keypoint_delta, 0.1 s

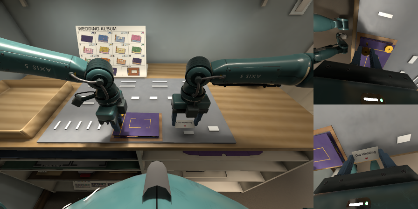R 105 365 285, 0 100 1, 100 0 0, 72. L -142 365 273, 0 100 0, 4 0 100, 24. Base. Head 0 44. Camera 433, 0 69 72, 100 0 0

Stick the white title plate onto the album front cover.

R467497516504500499495500497 L504501500500500494500500506 B500500500 E499500
